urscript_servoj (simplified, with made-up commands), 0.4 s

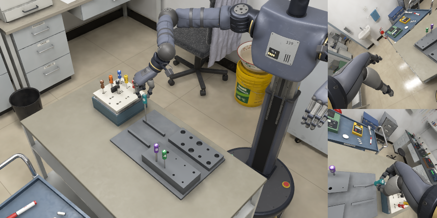R joints 74 66 -72 107 49 -85 75, 561 -390 1146, 0 1 -100, 80 -60 -1, 7, tips 15 31 124, 16 60 125, 7 45 63, -10 43 56, -22 42 51. L joints 109 68 -75 122 88 -87 44, 458 255 1341, 0 0 -100, -98 19 0, 96, tips 15 12 123, 21 -106 124, 4 -106 125, -13 -107 122, -28 -104 102. Torso joints 853. Base. Camera 1413 362 2143, -58 -44 -69, -60 80 0
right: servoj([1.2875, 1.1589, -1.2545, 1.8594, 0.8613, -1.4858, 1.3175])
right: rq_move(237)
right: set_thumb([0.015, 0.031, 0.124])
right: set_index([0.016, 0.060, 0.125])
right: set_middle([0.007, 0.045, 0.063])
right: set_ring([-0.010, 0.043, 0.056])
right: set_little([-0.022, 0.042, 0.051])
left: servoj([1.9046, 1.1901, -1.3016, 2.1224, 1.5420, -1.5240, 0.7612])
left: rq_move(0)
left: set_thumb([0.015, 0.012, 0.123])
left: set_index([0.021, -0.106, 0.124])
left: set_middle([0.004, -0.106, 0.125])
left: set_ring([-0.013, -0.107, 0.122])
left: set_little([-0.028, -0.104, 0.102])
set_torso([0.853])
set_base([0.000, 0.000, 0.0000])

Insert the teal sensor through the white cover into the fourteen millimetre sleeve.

right: servoj([1.2944, 1.3081, -1.2633, 1.7571, 0.8897, -1.4391, 1.3028])
right: rq_move(255)
right: set_thumb([0.016, 0.039, 0.122])
right: set_index([0.017, 0.051, 0.123])
right: set_ring([-0.011, 0.043, 0.056])
left: servoj([1.9044, 1.1900, -1.3020, 2.1241, 1.5408, -1.5242, 0.7626])
set_base([0.000, 0.000, 0.0003])
